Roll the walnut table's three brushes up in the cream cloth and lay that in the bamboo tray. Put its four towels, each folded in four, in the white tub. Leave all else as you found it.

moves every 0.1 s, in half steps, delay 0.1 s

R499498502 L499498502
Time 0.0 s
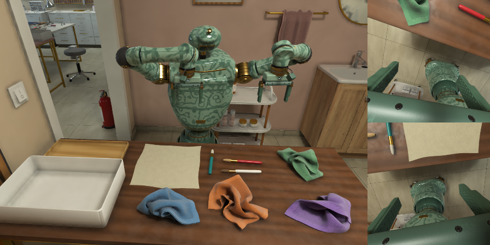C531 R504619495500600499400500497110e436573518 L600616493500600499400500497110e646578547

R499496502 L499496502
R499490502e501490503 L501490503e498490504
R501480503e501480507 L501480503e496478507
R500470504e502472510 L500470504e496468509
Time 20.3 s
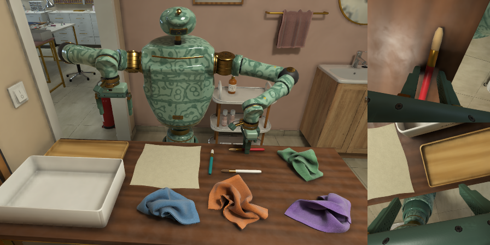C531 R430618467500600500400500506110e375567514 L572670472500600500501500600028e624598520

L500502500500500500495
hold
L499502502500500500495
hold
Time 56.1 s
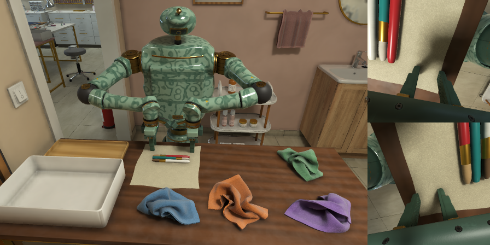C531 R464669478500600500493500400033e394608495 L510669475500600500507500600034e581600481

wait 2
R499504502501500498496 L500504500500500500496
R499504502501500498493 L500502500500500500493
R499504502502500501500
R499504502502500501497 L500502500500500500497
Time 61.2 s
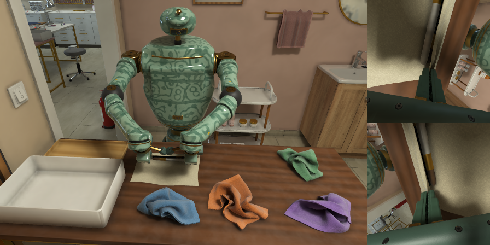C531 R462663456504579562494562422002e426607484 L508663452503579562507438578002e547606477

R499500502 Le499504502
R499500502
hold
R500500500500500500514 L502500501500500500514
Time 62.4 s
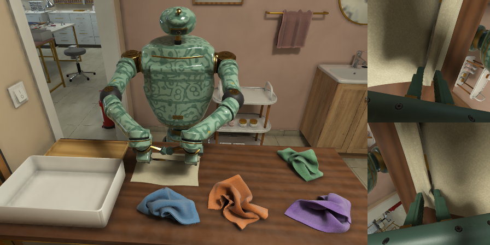C531 R462664454502587550494550413020e419607485 L508664450503587550507450586020e554607477

R500498482468502502500 L497496483469500505500
R499494479470502501500 L498494481470500503500
R499492479470500501500 L499492479470500503500
R498488481470500503507 L500488482470500503507
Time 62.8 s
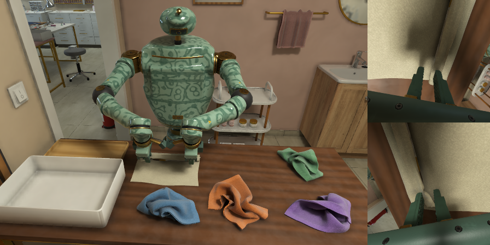C531 R462663449502596529493529404020e412607487 L508663446502596528507472596020e562607478

R499474488471500504500 L499474488471500504500
R499458493472500502514 L499458493472500502507
R500450496472500502500 L500450496472500502500
R500452496474500503500 L500452496474500503500
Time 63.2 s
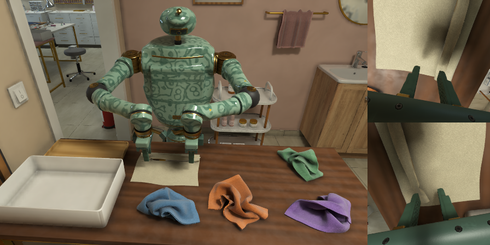C531 R462655447500600507493507401034e405603489 L508655444500600507508493599034e570603478

R499470497484500501500 L501470498484500501500
hold
hold
hold
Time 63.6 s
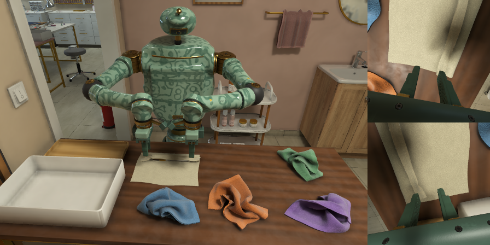C531 R462652447500600500493500400034e403601489 L508651443500600500507500600034e572601478

R500512478 L494510481
R499524453 L487518462
R499532439 L485524453
R497532438 L485522453
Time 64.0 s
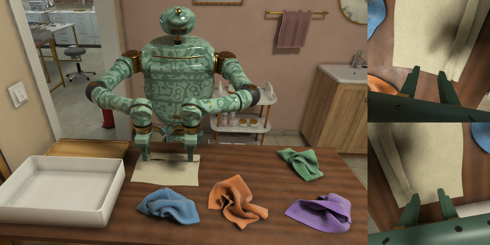C531 R462656438500600501493501400034e409604487 L506655437500600501508499600034e566603477

R498532441 L487522454
R499528444 L487522454
R500518464 L487522454
L488522456
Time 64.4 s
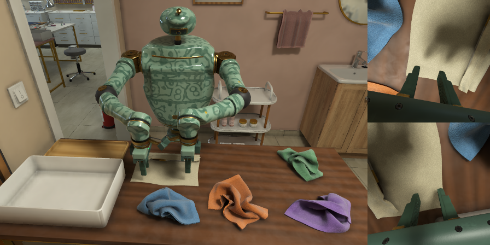C531 R462662427500600501493501400034e418607485 L503660427500600501508499600034e556606477

L491512473
hold
hold
L502500501
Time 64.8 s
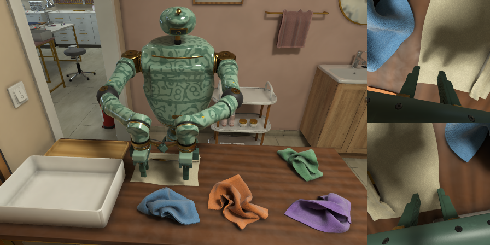C531 R462662427500600500493500400034e418607486 L502661423500600500508500600034e551606477

hold
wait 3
R499498502
hold
hold
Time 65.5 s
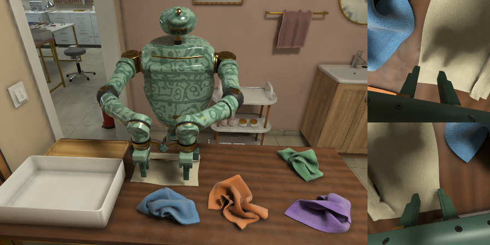C531 R462662427500600500493500400034e418607486 L502662423500600500508500600034e551606477

hold
R502510501 L499522502
R502522501 L499544502
R500530500 L500544500
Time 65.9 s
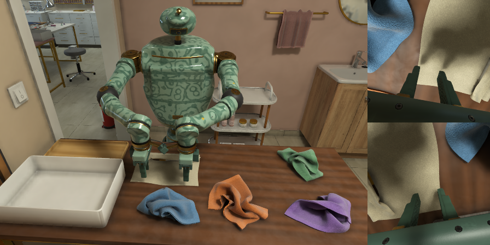C531 R462664427500600501493501400034e419608486 L502666423500600500508500600034e550608478

R498528499 L502526501
R499524502 L501510503
R499518502 L501504503
R500512500
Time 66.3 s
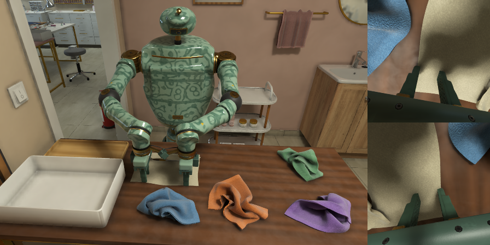C531 R462669427500600500493500400033e420611486 L502669423500600500508500600034e550610478

hold
L500504500
hold
R499508502502500501495 L500504500502500501495
L501504503
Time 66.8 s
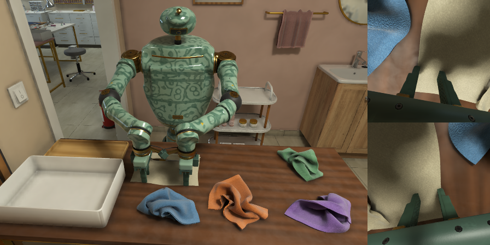C531 R462669427500600500493500400028e420611486 L502669423500600500508500600029e550610478

R500508504500500500495 L500504504500500500495
R501508507 L502504505
R500508509503500499495 L501504507501500498495
R500508509
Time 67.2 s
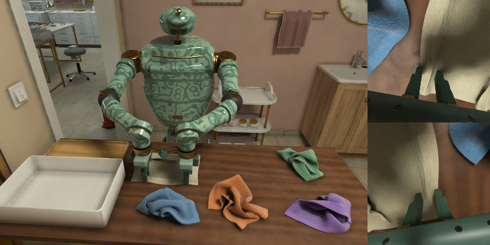C531 R462669428500600499493499400019e419611486 L502669424500600499508501600020e551610478

R499508506502500501495 L502504505502500501495
R501508507 L501504507
R500508509502500501495 L501504507500500500495
R500508509 L501504507
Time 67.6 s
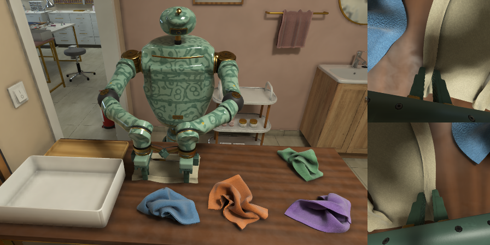C531 R462669429500600499493499400009e418611487 L502669425500600499508501600010e552611478

R498508508503500499497 L501504507503500499497
R498508508 L501504507
R498508508502500501497 L502504505500500500497
R500508509 L502504505
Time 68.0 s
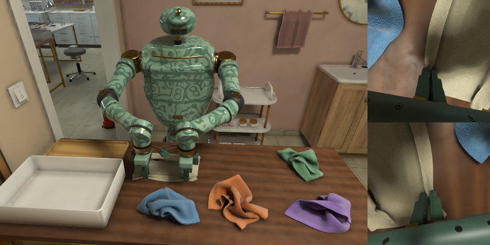C531 R462669430500600500493500400005e417611487 L502669426500600500508500600002e553611478

L502504505
R499508506
hold
hold
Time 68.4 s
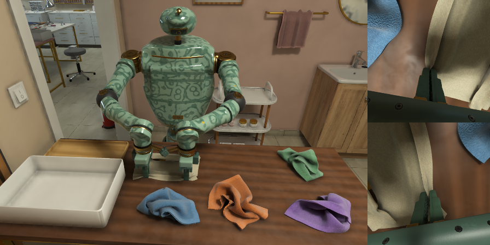C531 R462669431500600500493500400005e417611487 L502669427499600499508501600002e554611478

hold
R498498504 L502496505
R497486505500500500500 L501486507
R499472506494500499500 L501472507496500500500
R501462512488500501500 L502460510488498501500
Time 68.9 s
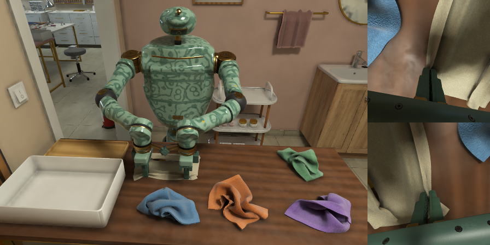C531 R462666431500600498493498400005e414610487 L502667427500600498508502600002e556610478

R501454516486500502500 L503454517484500501500
R502454519484500501500 L504456520484500501500
R500472513 L502472514491500500500
R499490506497500501500
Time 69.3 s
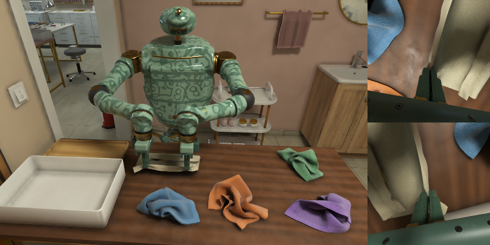C531 R462658434500599488493488401005e408607488 L503659431499599488507512599002e563607478

hold
hold
hold
hold
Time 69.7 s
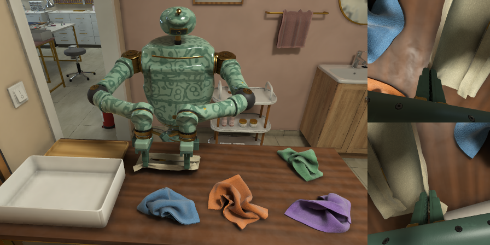C531 R462658434499599488493488401005e408606488 L503658431499599488507512599002e564607478

R501484512493500501500 L501480516491500500500
R503468526484500501500 L504460533484500501500
R503458544479500501500 L505454549479500501500
R504460555479500503500 L505460558479500503500
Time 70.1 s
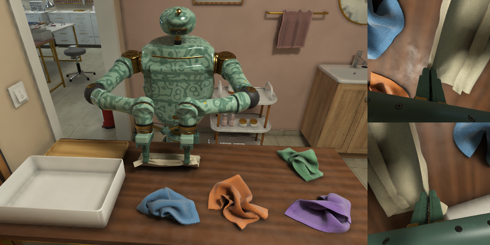C531 R462653439499598478493478403005e402604490 L503652437499598478507522597002e570604478

R504470560479500503500 L506470561479500503500
R505482563479500503500 L505480563477500502500
R506490565477500502500 L506490565478500500500
R506500565477500502500 L506498565478500500500
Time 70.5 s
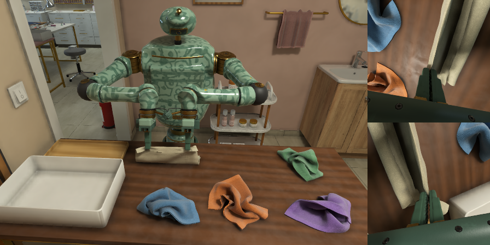C531 R463648453498592461493461408005e395601493 L504647450497592461507539592002e577601480

R505510563479500501500 L505510563477500502500
R504520560479500501500 L504520560477500502500
R504534555480500504500 L504534555479498501500
R505544549480500504500 L504546551482500500500
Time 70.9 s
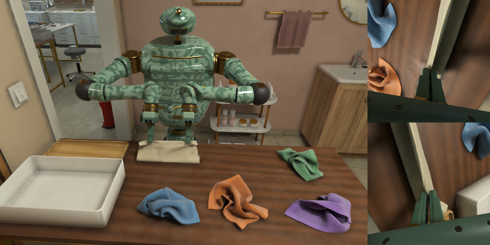C531 R464652465497585447494447416005e393604495 L505651463497584446506554584002e578603480

R504548538484500501500 L504550538484500501500
R503548526487500500500 L503550526487500500500
R500544513488500501500 L500546513488500501500
R499538506490500502500 L499540506491500500500
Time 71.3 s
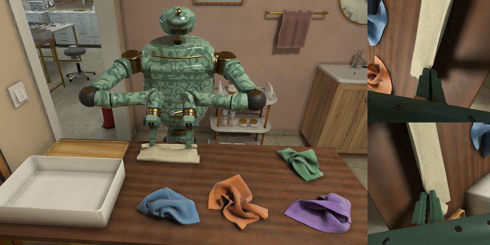C531 R464663471496578438494438422005e395613496 L505662468496578438506562578002e576611482

R501522503 L501524503496500500500
hold
hold
R499500502
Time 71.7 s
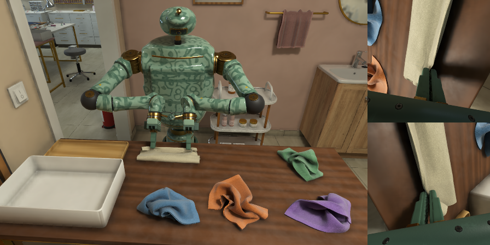C531 R464666471496577436494436423005e395616497 L505665469496577436506564577002e576614482

hold
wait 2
R500500500500500500513 L500500500497500501514
hold
L500500500500500500500
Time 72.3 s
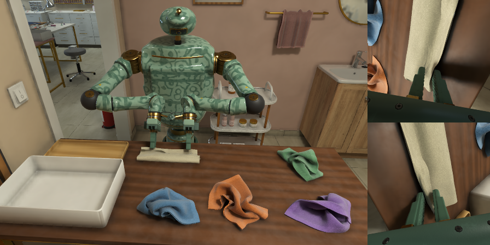C531 R464666471496577436494436423018e395616497 L505665468496576435506565576016e576614482

hold
R501498503500500500503 L501498503503500499504
R500498509507500499500 L502500510509500500500
R502496519516500499500 L502498519516500499500
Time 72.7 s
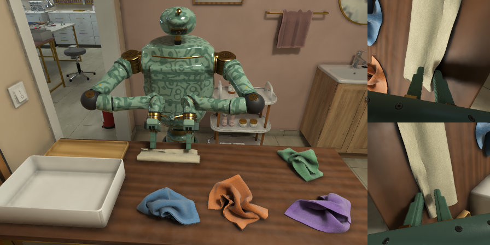C531 R464666472496578438494438422021e395616497 L505665469496578438506562578020e576614482

R503488530523500498500 L502490532523500498500
R503478535528500498514 L505480536526500497510
R504468520530500497500 L515468519530500497500
R504462500534500499515 L524460501535500497510
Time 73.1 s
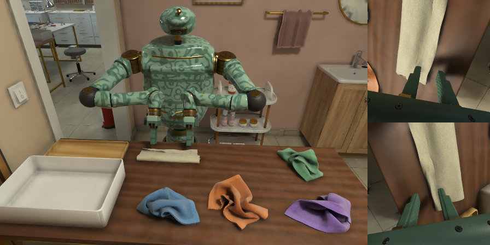C531 R465661478497589454493454412035e394610495 L507662475497589454507546588030e578608481

R506458492537500498500 L529458492535500497500
R508458488535500497508 L535458488535500497507
R513466473529500496500 L553466475530500497500
R521474457524500496509 L571476459525500499506
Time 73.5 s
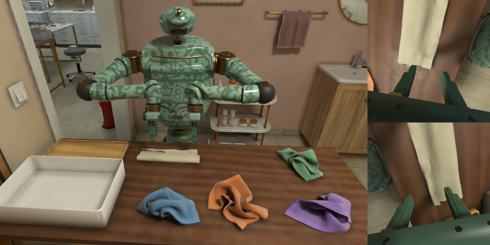C531 R466653474499597477493477403058e395601493 L515653472499597477507523597047e588600484

R525480450523500498500 L582482451523498498500
R524480447523500498509 L585482450523500498507
R521480448523500498500e544496479 L582480451523500498500
R520482454519500498500 L573482456521500497500
